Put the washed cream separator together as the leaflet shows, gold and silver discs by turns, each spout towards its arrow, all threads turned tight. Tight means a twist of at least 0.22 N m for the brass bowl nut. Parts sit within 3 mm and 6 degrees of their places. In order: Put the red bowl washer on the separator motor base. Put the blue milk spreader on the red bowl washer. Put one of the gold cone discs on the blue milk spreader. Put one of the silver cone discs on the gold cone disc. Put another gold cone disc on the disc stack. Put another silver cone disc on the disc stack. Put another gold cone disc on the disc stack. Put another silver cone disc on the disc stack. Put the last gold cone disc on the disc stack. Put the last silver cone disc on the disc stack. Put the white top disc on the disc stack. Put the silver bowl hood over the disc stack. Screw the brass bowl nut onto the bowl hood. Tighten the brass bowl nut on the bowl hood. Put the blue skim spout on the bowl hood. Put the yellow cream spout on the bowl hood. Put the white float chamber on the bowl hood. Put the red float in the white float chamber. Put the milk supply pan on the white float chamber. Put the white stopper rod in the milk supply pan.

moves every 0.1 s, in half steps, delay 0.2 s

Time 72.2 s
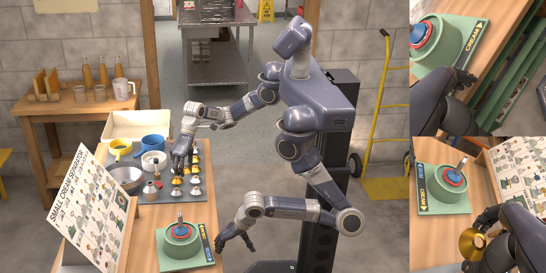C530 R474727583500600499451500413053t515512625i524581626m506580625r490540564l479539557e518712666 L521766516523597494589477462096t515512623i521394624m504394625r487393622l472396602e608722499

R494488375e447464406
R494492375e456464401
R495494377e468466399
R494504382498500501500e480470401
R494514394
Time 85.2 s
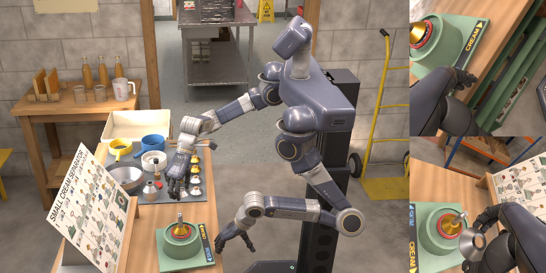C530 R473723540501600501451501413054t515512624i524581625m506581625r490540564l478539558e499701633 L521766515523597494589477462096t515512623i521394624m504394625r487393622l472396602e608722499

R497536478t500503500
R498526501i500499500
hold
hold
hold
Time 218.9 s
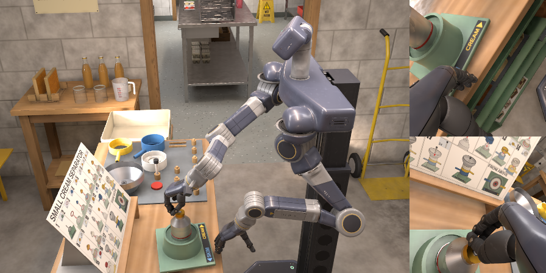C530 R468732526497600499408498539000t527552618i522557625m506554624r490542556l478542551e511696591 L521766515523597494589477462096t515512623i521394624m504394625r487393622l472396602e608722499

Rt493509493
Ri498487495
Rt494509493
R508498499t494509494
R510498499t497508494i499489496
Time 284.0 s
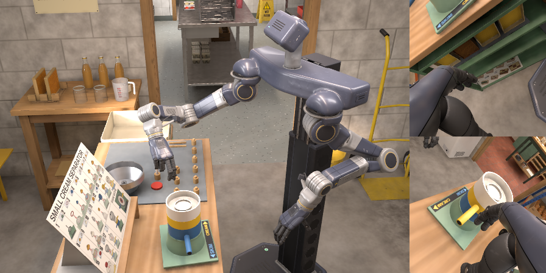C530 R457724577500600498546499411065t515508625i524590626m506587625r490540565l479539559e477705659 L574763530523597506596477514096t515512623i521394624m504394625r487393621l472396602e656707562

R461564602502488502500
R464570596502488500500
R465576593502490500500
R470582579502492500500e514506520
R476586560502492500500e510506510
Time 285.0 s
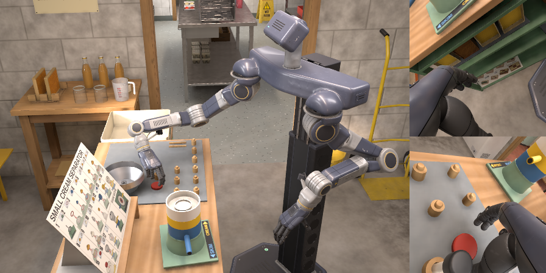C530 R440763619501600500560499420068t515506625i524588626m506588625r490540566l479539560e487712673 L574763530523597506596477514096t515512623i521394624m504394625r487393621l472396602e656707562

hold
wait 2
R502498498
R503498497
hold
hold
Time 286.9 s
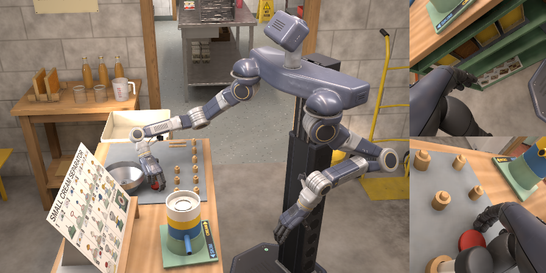C530 R440769619500600500560500420059t515510625i524584625m506584626r490540566l479539559e488714671 L574763530523597506596477514096t515512623i521394624m504394625r487393621l472396602e656707562

Rt500504500i500495500m500495500
Rt500504500i500495500m500495500
Rt500499500i500495500m500500499
Rt500503499i500499500m500498499
Rt500508499i500498500m500497499r500500498l500500499
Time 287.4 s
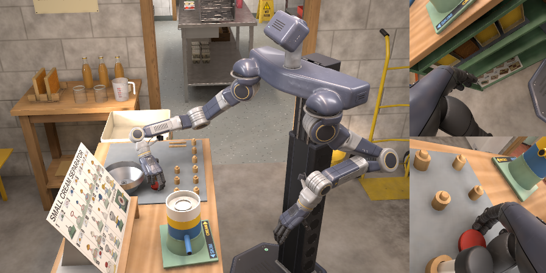C530 R440769619500600500560500420048t515514625i524577626m506577626r490540566l479539559e488714671 L574763530523597506596477514096t515512623i521394624m504394625r487393621l472396602e656707562

Rt501513498i499497499m500494499r500500497l500500497
Ri499495499r500500497
Rt501512499i499494499m500493499r500500497l501500497
Rr500500497
Rr500500497l501501498
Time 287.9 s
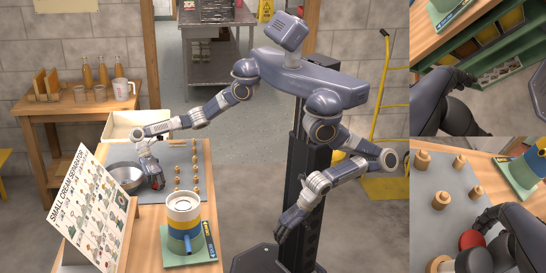C530 R440769619500600500560500420046t515515624i524577625m506577625r490540563l479539557e488714671 L574763530523597506596477514096t515512623i521394624m504394625r487393621l472396602e656707562

Rr500500497l500500498
hold
Rr500501497l500500498
hold
R502496500
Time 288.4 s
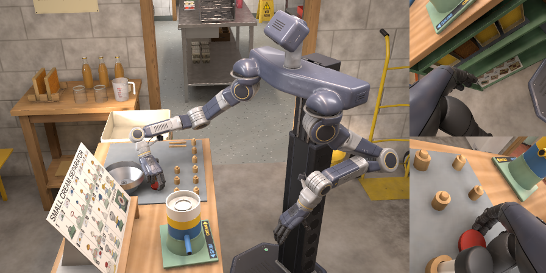C530 R440769619500600500560500420046t515515624i524576625m506576625r491540559l479539553e488714671 L574763530523597506596477514096t515512623i521394624m504394625r487393621l472396602e656707562

R502478498r499501499l500501499
R503454495
R512426476500504500500
R521406451500506500500r500502499l500501499e489486504
R530404429500508500500e483484494
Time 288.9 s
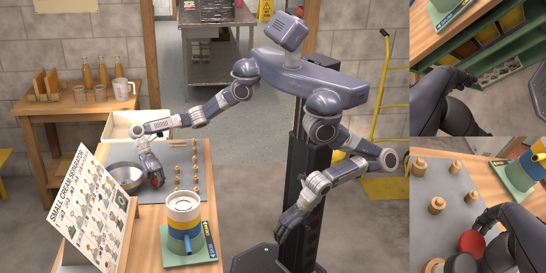C530 R440762618500600500560500420046t515515624i524576625m506576625r490541557l479541552e488713672 L574763530523597506596477514096t515512623i521394624m504394625r487393621l472396602e656707562

R535410416500510500500e480486481
R540418406500510500500e476488470
R540424402500510500500e471486463
R543430399498512500500e469482456
R544434395498512500500e468478450
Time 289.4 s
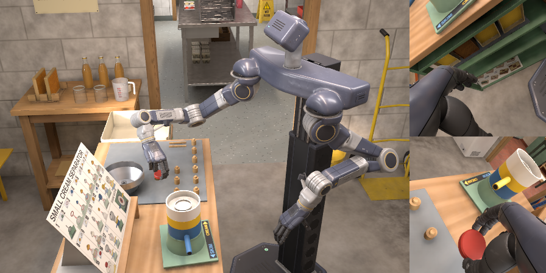C530 R450736593499600501552501415046t515515624i524576625m506576625r490543556l478542551e482709667 L574763530523597506596477514096t515512623i521394624m504394625r487393621l472396602e656707562

R545438393498512500500e468474442
R545442393498512500500
R545446391500512500500
R545450389500514500500
R546454387498514500500e481462420
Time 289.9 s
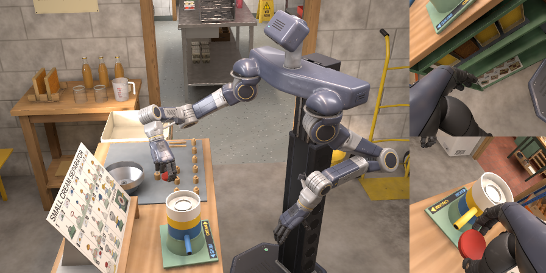C530 R460721567500600500543500410046t515515624i524576625m506576625r490543556l478542551e475703654 L574763530523597506596477514096t515512623i521394624m504394625r487393621l472396602e656707562

R548462388498514502500e486460417
R547476390498512502500e497468415
R543494399498512502500e505478421
R527518436
R510536474
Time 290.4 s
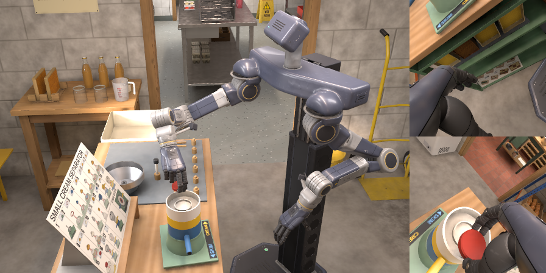C530 R474712534499600500531500405046t515515624i524576625m506576625r490543556l478542551e471692627 L574763530523597506596477514096t515512623i521394624m504394625r487393621l472396602e656707562

R500528498500502500500
R499510504
hold
R502500502
R502500502498500502500
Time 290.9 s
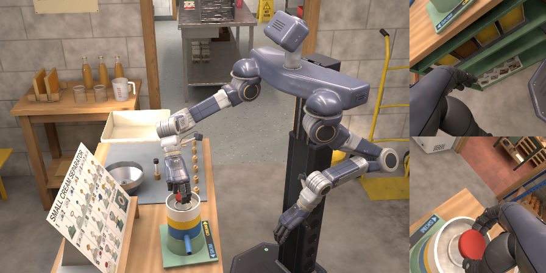C530 R475717530499600500529501404046t515515624i524576625m506576625r490543556l478542551e472694625 L574763530523597506596477514096t515512623i521394624m504394625r487393621l472396602e656707562

R501502504
R501504506495500503500
R501508504
R501516504
R502520502
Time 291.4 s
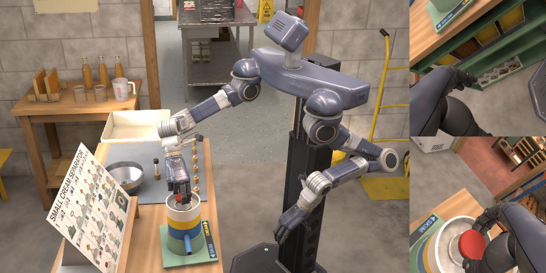C530 R475718530498600498529499404046t515515624i524576625m506576625r490543556l478542551e472695626 L574763530523597506596477514096t515512623i521394624m504394625r487393621l472396602e656707562

R500518502
R500518502
R502516502
R502510502
hold
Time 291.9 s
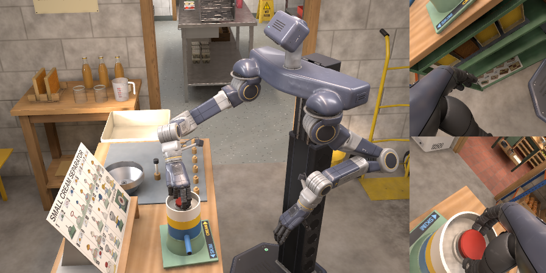C530 R475724530498600498529499404046t515515624i524576625m506576625r490543556l478542551e474699627 L574763530523597506596477514096t515512623i521394624m504394625r487393621l472396602e656707562

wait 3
R502498502
R501498504
Rm500493498
hold
hold
Rt500506499i500497500m500496499
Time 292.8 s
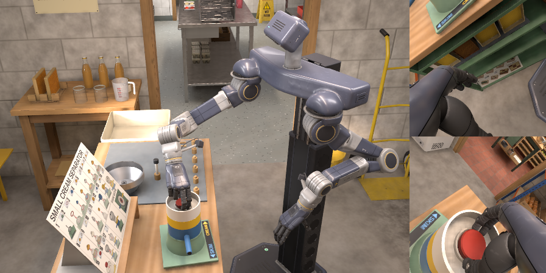C530 R475724531498600498529499404046t515515624i524576625m506576625r490543556l478542551e474699628 L574763530523597506596477514096t515512623i521394624m504394625r487393621l472396602e656707562

Rt500501500i500501500m500500501
Rt500499500i500502500m500502500
Rt500498500i500503500m500503500
Rt500497500i500504500m500504500
Rt500495500i500506500m500506500r500499502l500499501
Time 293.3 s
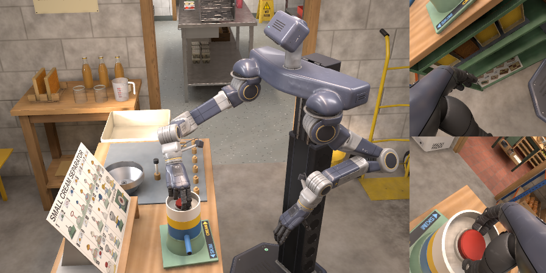C530 R475724531498600498529499404049t515514624i524578625m506577626r490543556l478542551e474699628 L574763530523597506596477514096t515512623i521394624m504394625r487393621l472396602e656707562

Rt500497500r500497503l501498505
Rr500499505l500499504
Rr500499503l500499503
Rr500500502l500499504
Rr500500502l501499504
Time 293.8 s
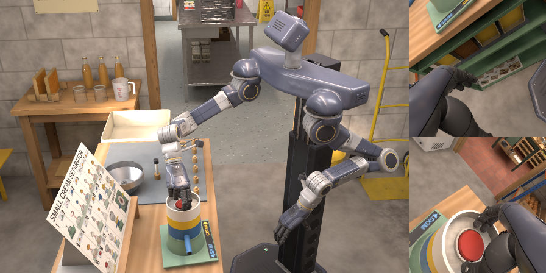C530 R475724531498600498529499404060t515509624i524584625m506584626r490541560l478540555e474699628 L574763530523597506596477514096t515512623i521394624m504394625r487393621l472396602e656707562

Rr500500502
R502488502r500500502
R499468504r500500502l500500501
R485456523500504500500r500500502
R459458556500512500500r500500502e484484542
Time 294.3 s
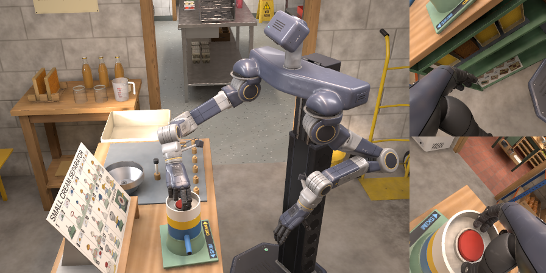C530 R475723531498600498529499404060t515509624i524584625m506584626r490541563l479539559e474699628 L574763530523597506596477514096t515512623i521394624m504394625r487393621l472396602e656707562

R436470584500518498500e485492566
R425484598500522498500
R422498601502522498500
R420504599502522498500
R423510597500522498500e511512570
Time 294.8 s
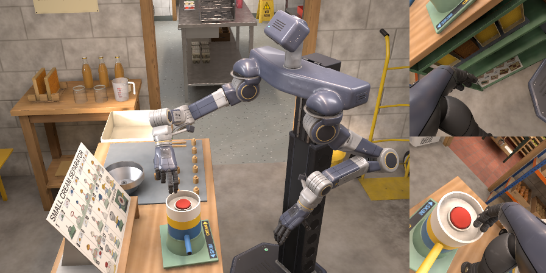C530 R460715549498600498515499401060t515509624i524584625m506584626r490541566l478539560e471698644 L574763530523597506596477514096t515512623i521394624m504394625r487393621l472396602e656707562

R423514597500522500500e513510569
R422518599502522500500e515510561
R424520600502522498500e517510553
R425522598500522500500e518510547
R423526595500522500500e519510541
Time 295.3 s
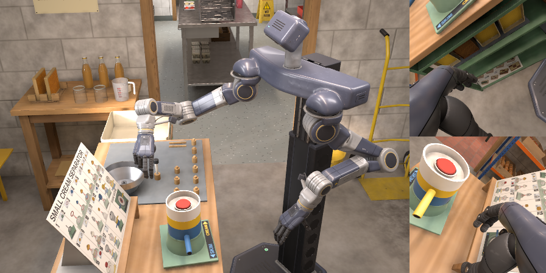C530 R440718573499600499496499400060t515509624i524584625m506584626r490541566l478539560e474701659 L574763530523597506596477514096t515512623i521394624m504394625r487393621l472396602e656707562

R426532594500522500500e517506535
R426536594502522500500e514504530
R428542592502522500500e513504525
R429550589500520500500e510502519
R439560581500518500500
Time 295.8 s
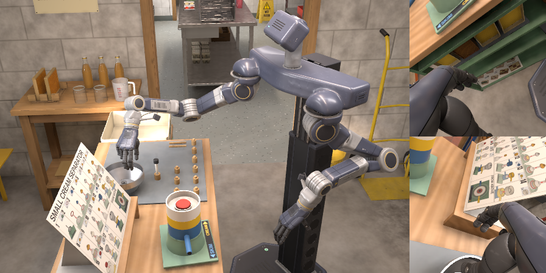C530 R419726599500600499475499403060t515509624i524584625m506584626r490541566l478539560e479703670 L574763530523597506596477514096t515512623i521394624m504394625r487393621l472396602e656707562

R451570563502514502500
R470568540502510502500
R488554516
R500534502
hold
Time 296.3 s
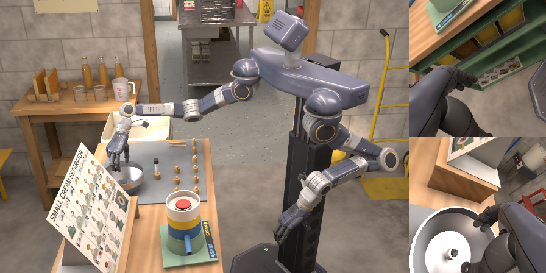C530 R404743618500600499461500408060t515509624i524584625m506584626r490541566l478539560e481706672 L574763530523597506596477514096t515512623i521394624m504394625r487393621l472396602e656707562

hold
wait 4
R502498498
hold
hold
hold
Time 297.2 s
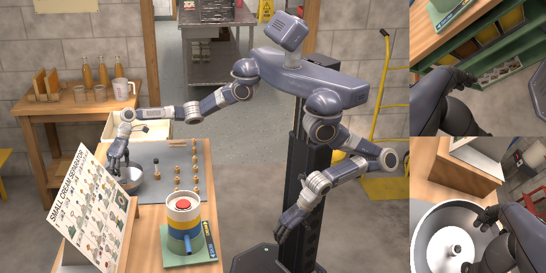C530 R404748619500600500461500408060t515509624i524584625m506584626r490541566l478539560e482707671 L574763530523597506596477514096t515512623i521394624m504394625r487393621l472396602e656707562

R502514498t500508500i500492500m500491500
R503534497t500512500i500488500m500488500
R503548497t500511500i500489500m500489500
R502552498t500503500i500499500m500498500
R502552500t500507499i500497500m500496499r500500498l501501498
R502548500500500500500t500499500i500499500m500499500r500499501l501500500
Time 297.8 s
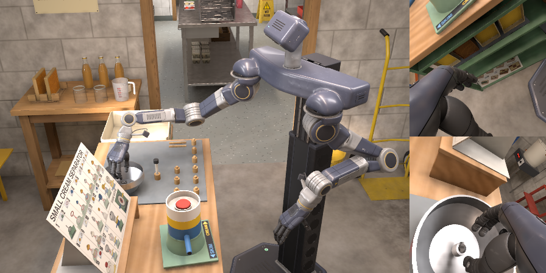C530 R404754618500600500461500408039t515519625i524573625m506573626r490541566l478539560e483709669 L574763530523597506596477514096t515512623i521394624m504394625r487393621l472396602e656707562

R502536500t500503499i500496499m500496499r500499500e501504496
R502524498t500499500i500499500m501500500r500500501l500500501
R502512500t500501500
Rm500501500
hold
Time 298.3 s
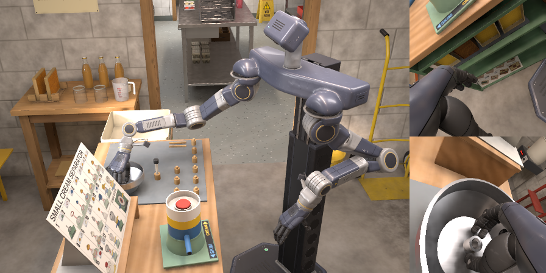C530 R404766618500600500461500408032t515523624i524570625m506570625r490540566l479539559e484712667 L574763530523597506596477514096t515512623i521394624m504394625r487393621l472396602e656707562

hold
Rt500504500i500495500m500496500
hold
Rt500504500i500494500m500496500
Rt500503500i500494500m500496500
Rt500503500i500494500m500496500
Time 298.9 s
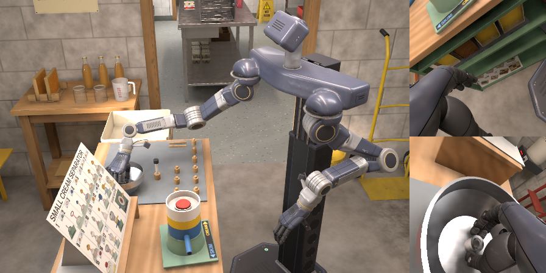C530 R404767618500600500461500408025t515527624i524566626m506567625r490540566l479539560e484712667 L574763530523597506596477514096t515512623i521394624m504394625r487393621l472396602e656707562

Rt500499500i500494500m500496500
Ri500500499m500496500
Rt500504499i499497498m500499499
Rt501513497i498493498m500496498r500500498l500500498
Rt501515496i498491498m500495497r500500497
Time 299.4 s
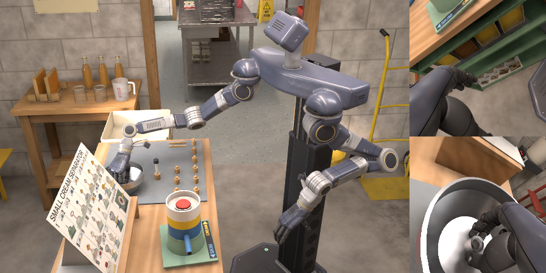C530 R404767618500600500461500408021t515526624i524562625m506562625r490540566l479539560e484712667 L574763530523597506596477514096t515512623i521394624m504394625r487393621l472396602e656707562

Rr500500497l501500497
Rt501513497m500494498r500500497
Rr500500497l501501498
Rr500500497l500500498
hold
R502498500r500500497l500500498
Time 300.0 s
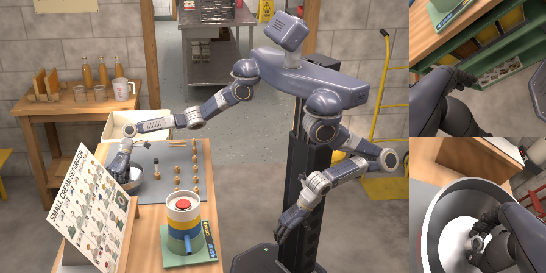C530 R404767618500600500461500408018t515529624i524561626m507562625r490540561l479540555e484712667 L574763530523597506596477514096t515512623i521394624m504394625r487393621l472396602e656707562

hold
R502488500l500501498
R502468500r499501498l500501498
R508440490t502514496i499491497
R520414476t502516495i499490497m499494497r500501499l500501499
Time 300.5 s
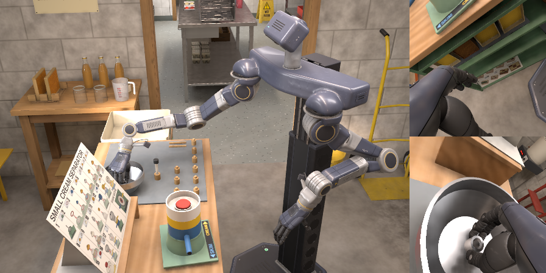C530 R404765618500600500461500408018t515529624i524561626m507562625r491540558l479540552e484712667 L574763530523597506596477514096t515512623i521394624m504394625r487393621l472396602e656707562

R535404461500498500500t502518495m499493497r500502499
R547406445500496500500t502519494i498490496m499492496e496488509
R556416433500496500500m500492497e493488505
R562424424500496500500e491490496
R567430421500494498500e487490487
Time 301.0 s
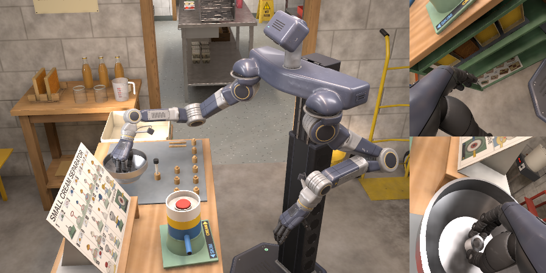C530 R413741606499600500463500407016t515530624i525560625m505562625r490543556l478541551e484709671 L574763530523597506596477514096t515512623i521394624m504394625r487393621l472396602e656707562

R567436419e484488480
R570440415498496500500e481488473
R573444414500494500500e478486468
R573448414500494500500e474482461
R573452414500494500500e473480455
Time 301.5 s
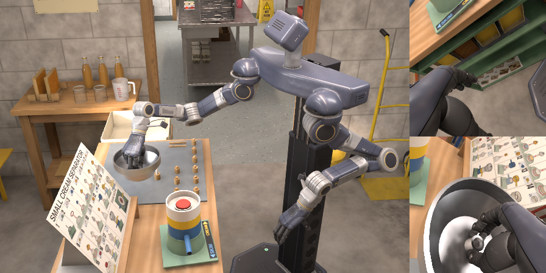C530 R430726586500600500466500406016t515530624i525560625m506562625r490543556l478541551e481707667 L574763530523597506596477514096t515512623i521394624m504394625r487393621l472396602e656707562

R573456412e475478449
R576458410498496500500e474476441
R576462410498494500500e478474436
R576466410498494500500e481472428
R576470408500494500500e485472423
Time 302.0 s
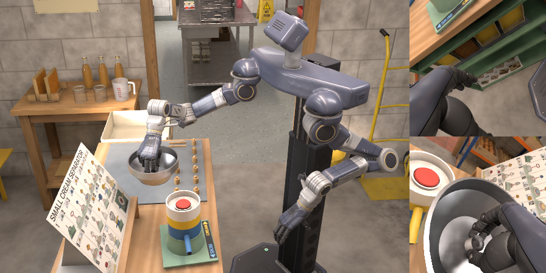C530 R450714562500600500471500404016t515530624i525560625m506562625r490543556l478541551e473701654 L574763530523597506596477514096t515512623i521394624m504394625r487393621l472396602e656707562

R576476408500494500500e490472418
R575486412498494500500e499478422
R570500417498496500500e508488428
R555516439e510498445
R529530470500498502500
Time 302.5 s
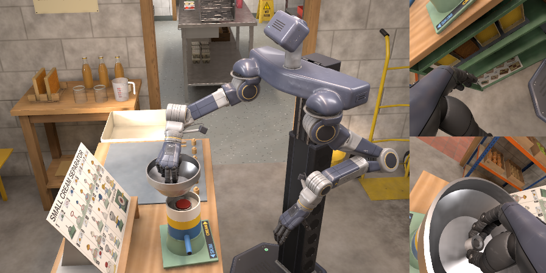C530 R470709537500600500476500403016t515530624i525560625m506562625r490543556l478541551e470694633 L574763529523597506596477514096t515512623i521394624m504394625r487393621l472396602e656707562

R508530494
R500514502498500500500
hold
hold
hold
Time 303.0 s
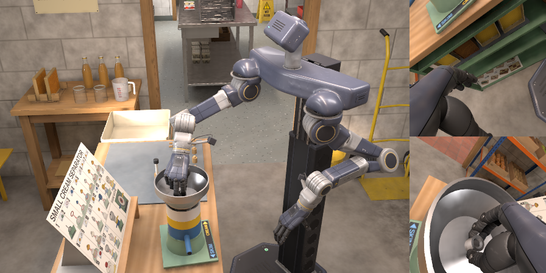C530 R475715530500600500477500403016t515530624i525560625m506562625r490543556l478541551e472696626 L574763530523597506596477514096t515512623i521394624m504394625r487393621l472396602e656707562

hold
hold
R501498504
hold
R501498504
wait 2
R502498502498500502500t503518494i497489496
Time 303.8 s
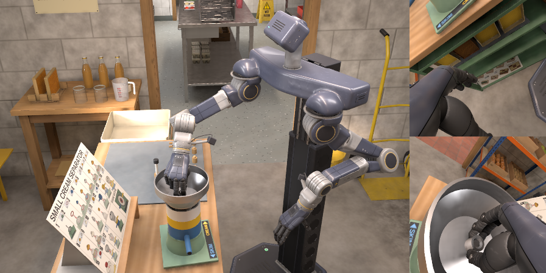C530 R475715530500600499477499403016t515530624i525560625m506562625r490543556l478541551e472696627 L574763530523597506596477514096t515512623i521394624m504394625r487393621l472396602e656707562

R503500503497500503500
R503508503
R502514502
R502510502
R502502502
hold
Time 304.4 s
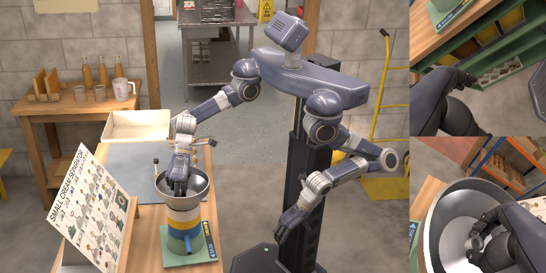C530 R475717530499600498477498403016t515530624i524560625m506562625r490543556l478541551e473698628 L574763530523597506596477514096t515512623i521394624m504394625r487393621l472396602e656707562

hold
R502498502t501509497i499494498m500496498
Rt499500500i500499500m500499500
Rt500499500i500502500m500502500
Rt500498500i500503500m500503500
Rt500497500i500504500m500504500
